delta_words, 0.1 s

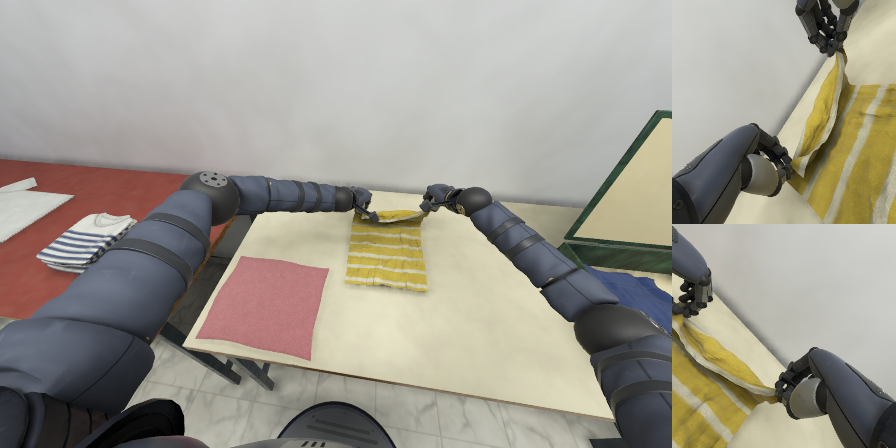R 308 494 567, 4 95 30, -10 -30 95, 0, tips 17 46 121, 21 57 126, 4 53 124, -13 50 122, -28 52 110. L 90 537 601, 4 95 30, -59 27 -76, 0, tips 16 -45 121, 20 -58 124, 4 -59 125, -13 -55 122, -27 -57 109. Base. Head 10 45. Camera 613, 0 71 71, 100 0 0

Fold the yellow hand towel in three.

R left 3 down 9 near 13 tipnear 1t501515493i499484494m500497498r500500500l500500500 L left 3 down 4 near 8 tipnear 1 cw 1t501490496i500508497m500503499r500499500l500500500
